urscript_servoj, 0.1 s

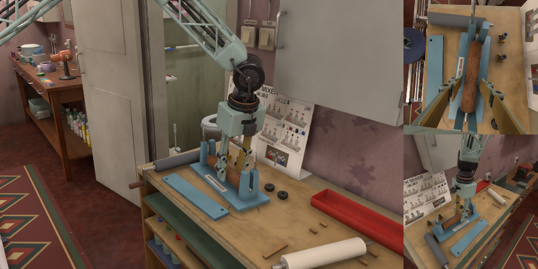R joints 33 52 83 14 50 -123, 800 -424 73, 3 19 -98, 99 -16 0, 58. Torso joints 164. Base. Camera 151 -1112 591, 56 73 -38, 79 -61 0
servoj([0.5731, 0.9073, 1.4534, 0.2388, 0.8722, -2.1451])
rq_move(171)
set_torso([0.164])
set_base([0.000, 0.000, 0.0000])

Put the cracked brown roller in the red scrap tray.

rq_move(229)
